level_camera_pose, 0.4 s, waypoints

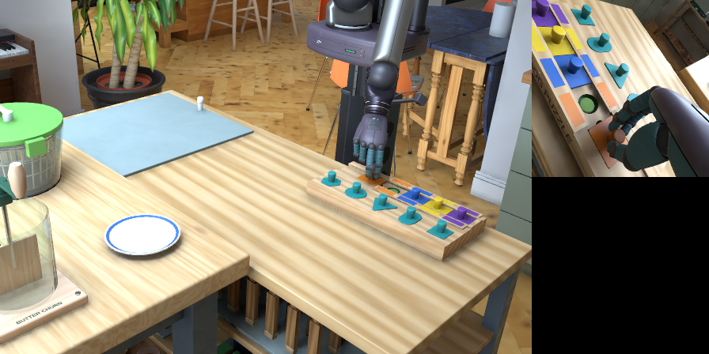R 294 692 1397, -1 100 -1, -24 -1 -97, 12, tips 15 33 124, 25 58 126, 5 61 125, -10 43 56, -22 42 51. Base. Camera 751, 2 46 89, 100 -4 0
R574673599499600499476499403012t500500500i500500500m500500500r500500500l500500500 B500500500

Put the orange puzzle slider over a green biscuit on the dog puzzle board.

R575673597500600500476500403000t501509498i499496499m500496498l501499500
